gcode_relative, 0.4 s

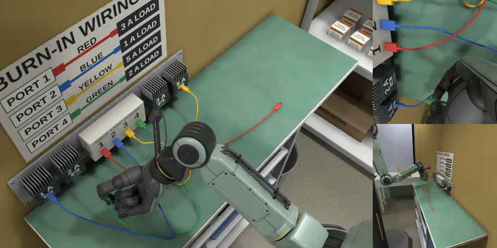R 544 -292 117, 98 4 -19, -19 0 -98, 0, tips 21 46 128, 25 65 131, 9 54 76, -14 52 68. Base. Camera 443 101 928, -12 -55 -82, -98 21 0

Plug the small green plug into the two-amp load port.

G91 G1 X15.8 Y-17.7 Z-11.0 A5.6 B-5.8 C-3.9 S0.0
